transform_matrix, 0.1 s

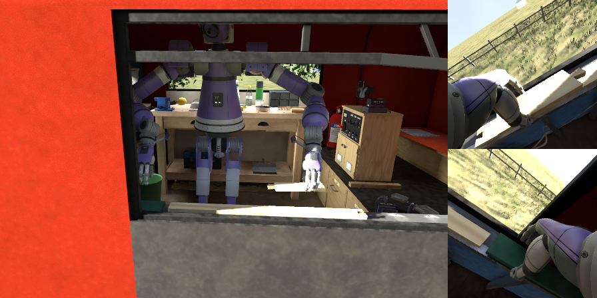R 413 -262 833, 0 0 -100, 100 1 0, 68, tips 15 5 124, 21 88 125, 4 89 125, -13 89 121. L 410 396 828, 0 -11 -99, -100 1 0, 50, tips 16 -13 124, 21 -78 125, 4 -78 125, -13 -77 122. Base. Camera 1521 126 1293, -96 -6 -28, -7 100 1
right matrix: -0.007 1.000 0.003 0.413 1.000 0.007 0.001 -0.262 0.001 0.003 -1.000 0.833; gripper: 0.068; thumb: 0.015 0.005 0.124; index: 0.021 0.088 0.125; middle: 0.004 0.089 0.125; ring: -0.013 0.089 0.121
left matrix: -0.012 -1.000 -0.002 0.410 -0.994 0.012 -0.107 0.396 0.107 0.001 -0.994 0.828; gripper: 0.050; thumb: 0.016 -0.013 0.124; index: 0.021 -0.078 0.125; middle: 0.004 -0.078 0.125; ring: -0.013 -0.077 0.122
base: 0.000 0.000 0.000

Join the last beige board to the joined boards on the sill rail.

left matrix: -0.012 -1.000 -0.002 0.410 -0.994 0.012 -0.108 0.396 0.108 0.001 -0.994 0.828; gripper: 0.035; thumb: 0.016 -0.046 0.116; index: 0.020 -0.060 0.121; middle: 0.005 -0.067 0.122; ring: -0.012 -0.073 0.121
base: -0.001 0.030 0.000
